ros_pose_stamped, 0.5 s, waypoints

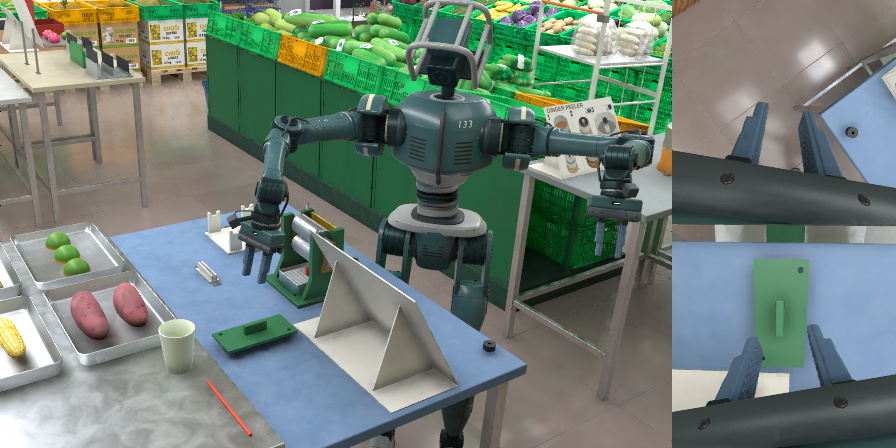R 639 -385 1031, 20 -14 -97, -51 -86 2, 44. L 566 416 1165, 43 -1 -90, -4 -100 -1, 31. Base. Camera 2154 123 1861, -90 -18 -40, -21 98 3
right_pose: {position: {x: 0.6389, y: -0.3849, z: 1.0309}, orientation: {x: 0.957, y: -0.261, z: 0.116, w: 0.041}}
right_gripper: {position: 0.0443}
left_pose: {position: {x: 0.5660, y: 0.4160, z: 1.1650}, orientation: {x: 0.975, y: -0.021, z: 0.220, w: 0.001}}
left_gripper: {position: 0.0307}
base: {forward: 0.0000, left: 0.0000, turn_left: 0.000}

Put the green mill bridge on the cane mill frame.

right_pose: {position: {x: 0.6476, y: -0.3806, z: 0.9300}, orientation: {x: 0.916, y: -0.377, z: 0.123, w: 0.053}}
left_pose: {position: {x: 0.5660, y: 0.4159, z: 1.1651}, orientation: {x: 0.975, y: -0.021, z: 0.220, w: 0.001}}
